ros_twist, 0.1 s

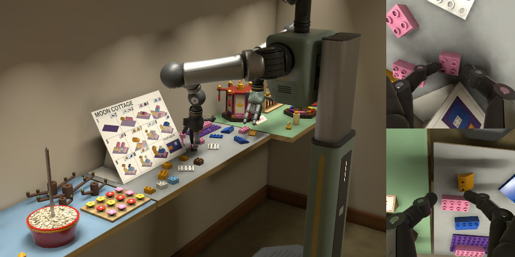R 357 -231 855, 1 -1 -100, -17 98 -1, 38, tips 0 -29 145, 23 102 129, 0 27 147, -23 102 129. L 472 140 814, 16 -13 -98, -75 62 -21, 32, tips 0 26 145, 23 -101 131, 0 -24 146, -23 -96 135. Base. Camera -749 1889 1603, 54 -78 -32, -82 -57 0

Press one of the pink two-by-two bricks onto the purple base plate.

right_twist: {linear: {x: 0.000, y: 0.000, z: 0.000}, angular: {x: 0.00, y: 0.00, z: 0.00}}
right_gripper: {position: 0.039}
right_thumb: {thumb_x: 0.000, thumb_y: 0.000, thumb_z: 0.000}
right_index: {index_x: 0.000, index_y: 0.000, index_z: 0.000}
right_middle: {middle_x: 0.000, middle_y: 0.000, middle_z: 0.000}
right_ring: {ring_x: 0.000, ring_y: 0.000, ring_z: 0.000}
left_twist: {linear: {x: -0.001, y: 0.000, z: -0.011}, angular: {x: 0.00, y: 0.00, z: 0.00}}
left_gripper: {position: 0.032}
left_thumb: {thumb_x: 0.000, thumb_y: 0.000, thumb_z: 0.000}
left_index: {index_x: 0.000, index_y: 0.000, index_z: 0.000}
left_middle: {middle_x: 0.000, middle_y: 0.000, middle_z: 0.000}
left_ring: {ring_x: 0.000, ring_y: 0.000, ring_z: 0.000}
cmd_vel: {linear: {x: 0.000, y: 0.000}, angular: {z: 0.00}}
